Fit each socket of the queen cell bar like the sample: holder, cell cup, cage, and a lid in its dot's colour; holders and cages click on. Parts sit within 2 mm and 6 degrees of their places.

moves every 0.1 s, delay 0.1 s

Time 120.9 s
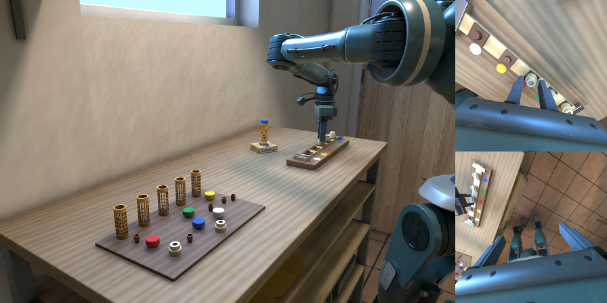C517 R662508539499600500600501510110e732472518 L582585560500600500510500600030e536507505

L477486486
L465491477500499500500
L457496471
L455501467
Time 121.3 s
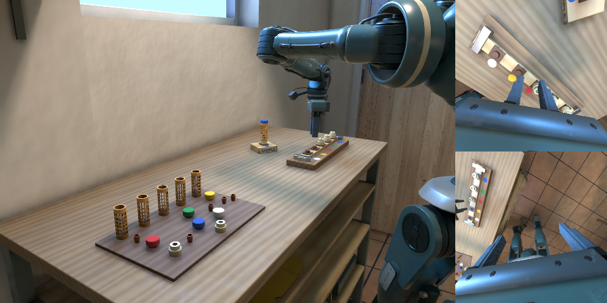C517 R662508539499600500600501510110e732472518 L572580553500600500509500600030e528503498

L455502465500499500500
L456502464
L456502463
L458502462e480497452
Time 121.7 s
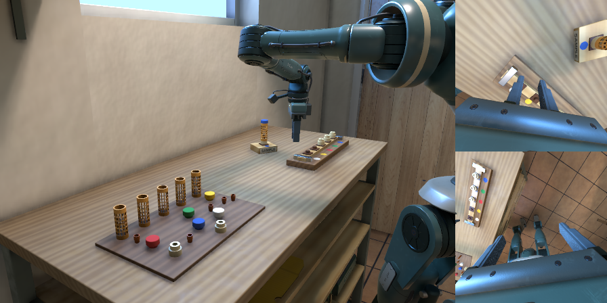C517 R662508539499600500600501510110e732472518 L553581539500600501508499600030e515502480

L460502460499499501500e484498451
L461502459e487499449
L462502457500499500500e490500446
L464502457500499500500
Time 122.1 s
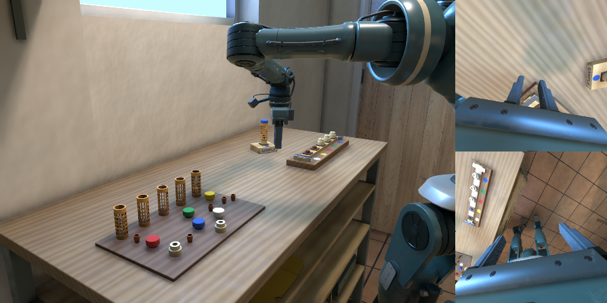C517 R662508539499600500600501510110e732472518 L535581522500600500507500600030e507502459

L466502455
L468502454500499500500
L469502453500499500500
L471502452e511500448
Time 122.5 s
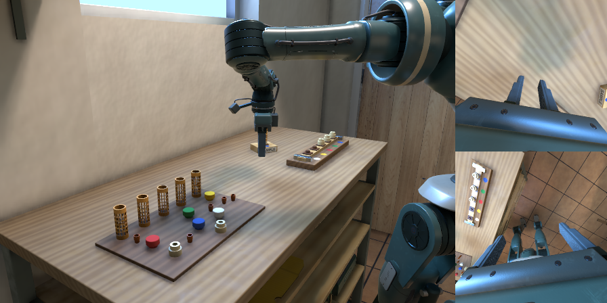C517 R662508539499600500600501510110e732472518 L523582505500600501506499600030e506502435

L473502450499499501500e515501448
L474502449e518500450
L476502449500499500500e521498454
L478502448500499500500e524496455
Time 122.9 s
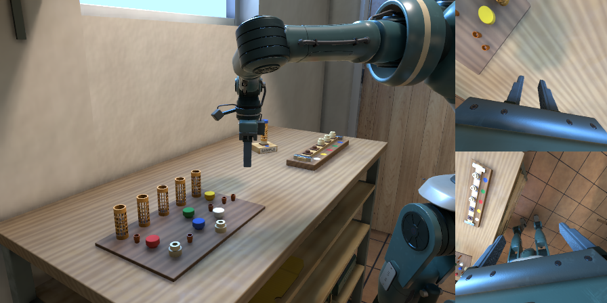C517 R662508539499600500600501510110e732472518 L511583485500600500505500600030e512502413

L480502447e526495459
L482501446499499500500e528494462
L483501446e528492466
L485502445500499500500e530492468
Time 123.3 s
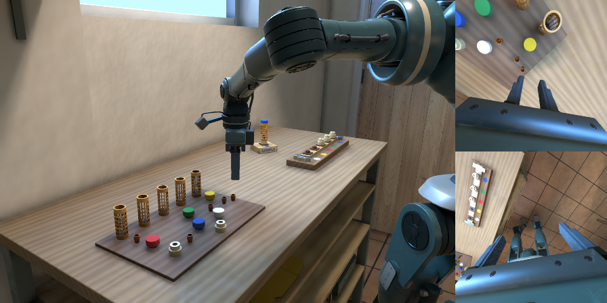C517 R662508539499600500600501510110e732471518 L501583459500600500503500600030e523500395

L487502445e529491473
L489502445500499500500e525480480
L490502445e519469488
L491504449499499501500e512466496
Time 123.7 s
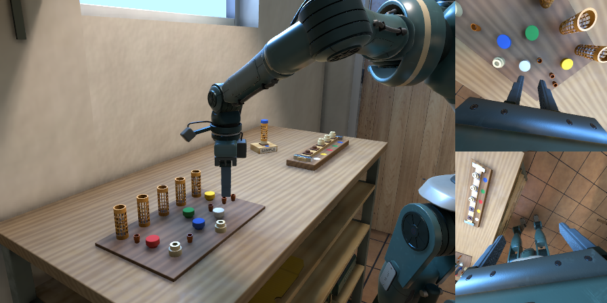C517 R662508539499600500600501510110e732472518 L496584439501600501502499600030e535495384

L493508456e506472501
L496510469e501481504
L498510484e496492505
L499508495e495496505
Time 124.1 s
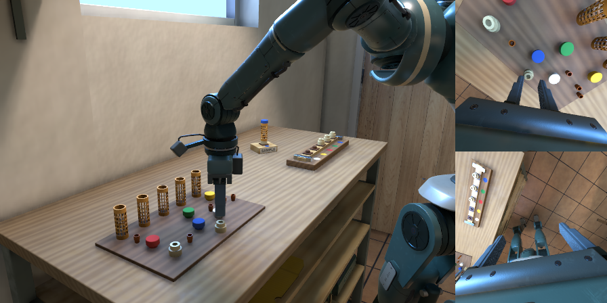C517 R662508539499600500600501510110e732472518 L493587420500600500501500600030e538484383

hold
L500501500
hold
hold
L501507500e494499505
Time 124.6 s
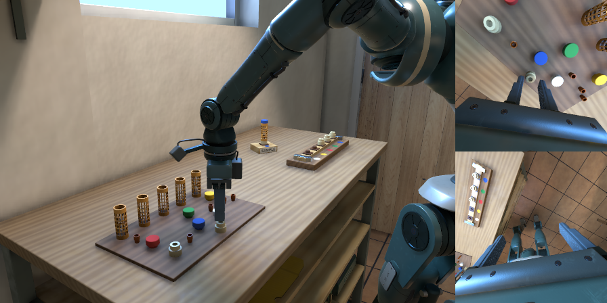C517 R662508539499600500600501510110e732472518 L493589419500600500501500600030e537483385

L501514500e489496510
L500513500e488497511
L500509500e492497508
Le496498504
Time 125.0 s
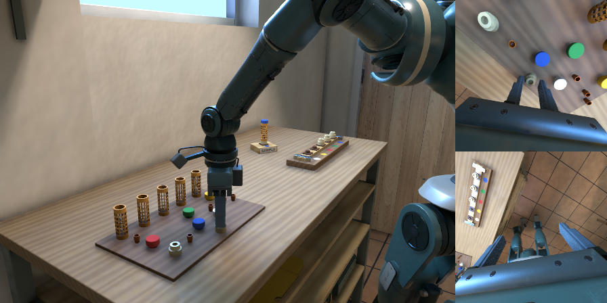C517 R662508539499600500600501510110e732472518 L493593419500600500501500600030e533482388

hold
hold
L500500500500500500485
hold
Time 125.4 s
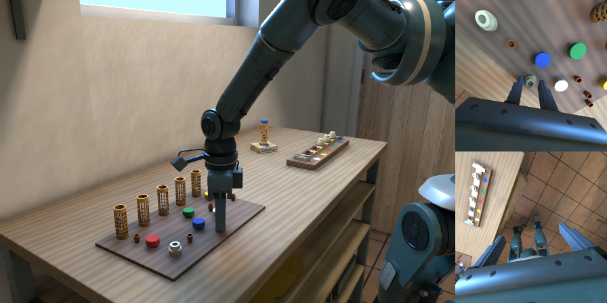C517 R662508539499600500600501510110e732472518 L493594419500600500501500600030e532481389

L500500500
hold
hold
hold
L500491502
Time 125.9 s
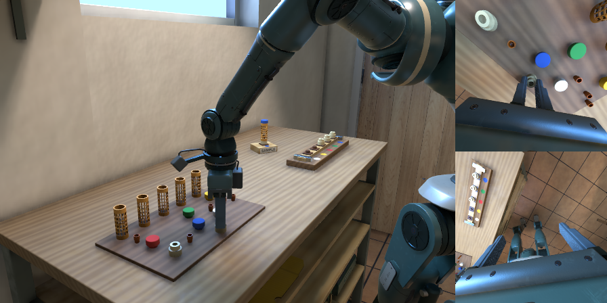C517 R662508539499600500600501510110e732472518 L493594419500600500501500600017e532481389

L500482506
L502478519
L504480535
L505487547500501500500e486495516
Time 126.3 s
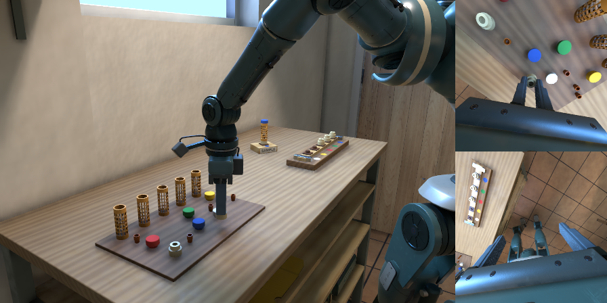C517 R662508539499600500600501510110e732472518 L494587425500600500501500600017e533478389

L507493553e482501518
L509496555
L511497555500501500500
L513497555
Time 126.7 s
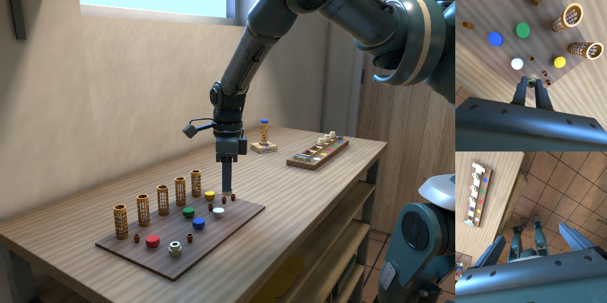C517 R662508539499600500600501510110e732472518 L497584447500600500502500600017e526477397

L515497553500501500500e480514523
L517497553
L518497552501501500500
L521497552
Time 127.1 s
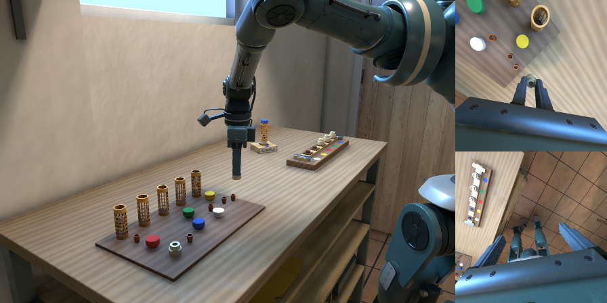C517 R662508539499600500600501510110e732472518 L504583469500600500504500600017e517482408

L523497551
L525497549500501500500
L527497548
L529497547500501499500
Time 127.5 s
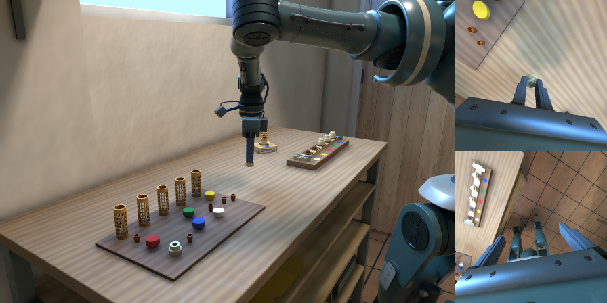C517 R662508539499600500600501510110e732472518 L514581490500600500505500600017e510490422

L531497546501501499500
L533497545501502500500
L535497544
L536497542
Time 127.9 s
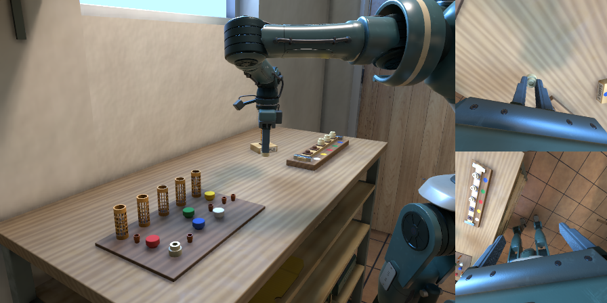C517 R662508539499600500600501510110e732472518 L526580507500600500506500600017e506500438

L538497540500501500500e505521549
L539497539e508517549
L541497538
L542498536500501500500
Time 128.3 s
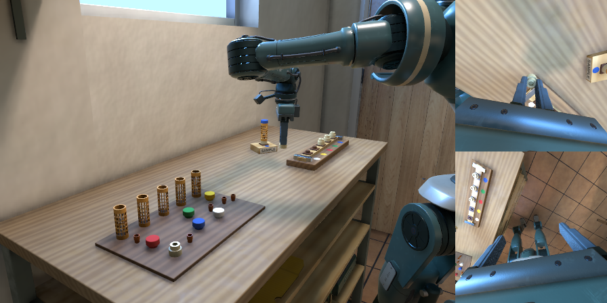C517 R662508539500600500600501510110e732471518 L544579526500600500508500600017e508510459

L543498535
L544498533
L544500530500501499500
L537503525
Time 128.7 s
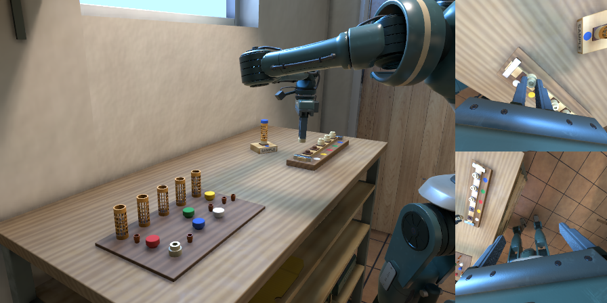C517 R662508539500600500600500510110e732472518 L563578541500600500509500600017e516516479

L528507518
L517510510
L508510504
L502507501
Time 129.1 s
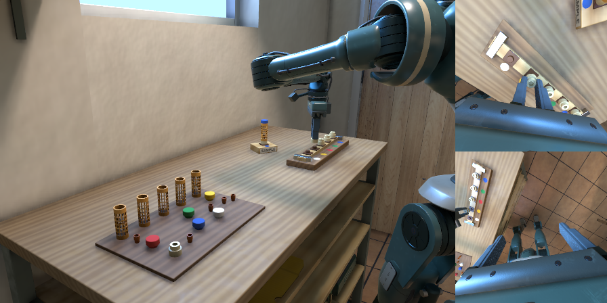C517 R662508539499600500600501510110e732472518 L573581547500600500509500600017e524520490

L499505500
hold
hold
hold
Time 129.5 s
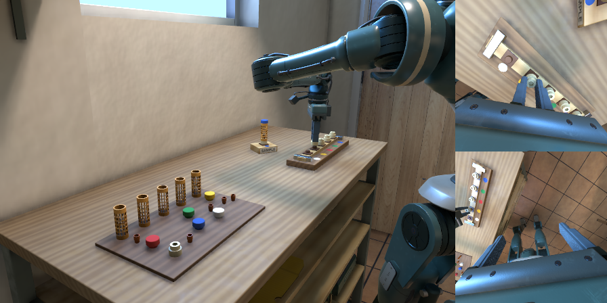C517 R662508539499600500600501510110e732472518 L573583547500600500509500600017e524521490

L501501500
L502503500
L501505500
L500506500
L500508500
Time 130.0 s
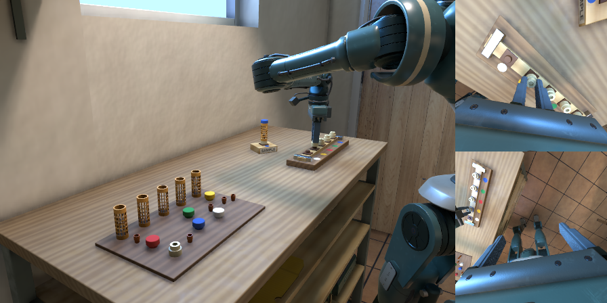C517 R662508539499600500600501510110e732472518 L574584547500600500509500600017e525521490

L500510500
L500513500
L500516500
L500515500
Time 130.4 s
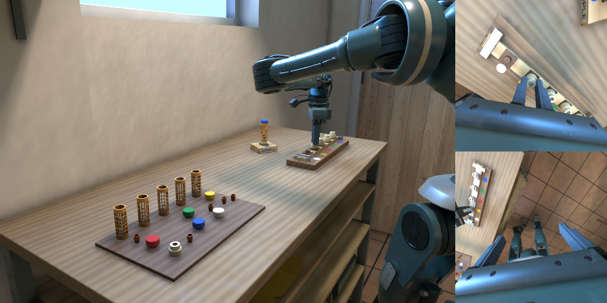C517 R662508539499600500600501510110e732471518 L574586547500600501509499600017e525522490

hold
hold
L500506500
L500500500
L500499500
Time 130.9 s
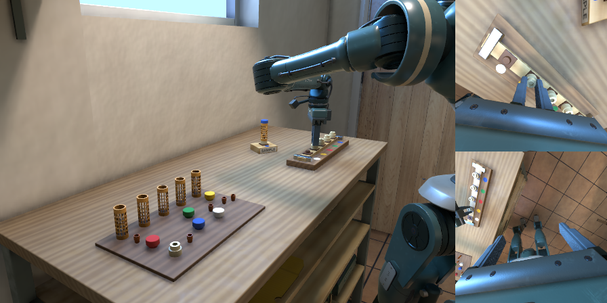C517 R662508539499600500600501510110e732472518 L574586547500600500509500600017e525522490

L500498500
hold
hold
L500498500500500500513
hold
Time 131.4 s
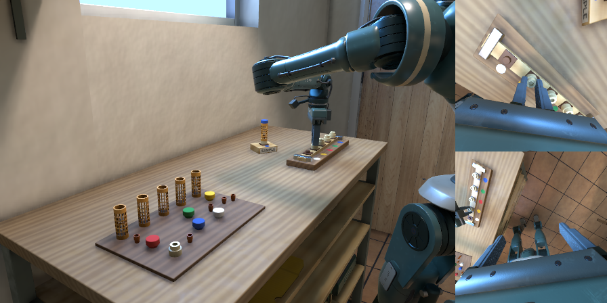C517 R662508539499600500600501510110e732472518 L574586547500600500510500600017e525522490

hold
hold
L500500500
L499494499
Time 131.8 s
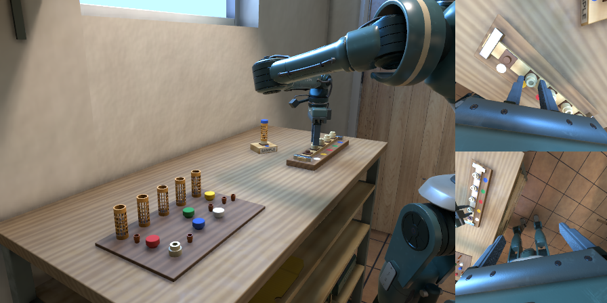C517 R662508539499600500600501510110e732472518 L574586547500600500510500600030e525522490

L496487496500499500500
L484486488500497500500
L471489478500496500500
L461495470500494500500
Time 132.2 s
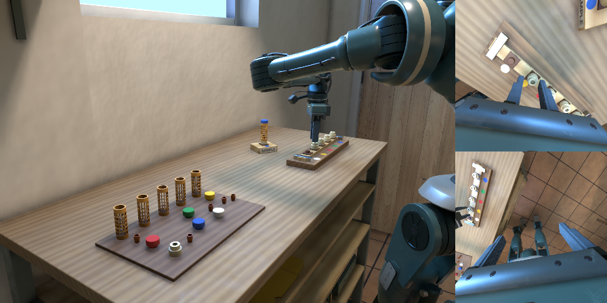C517 R662508539499600500600501510110e732472518 L571582545500600500508500600030e522520487

L458499465500493500500
L458501463500493500500
L458501463500493500500
L459501463500493500500
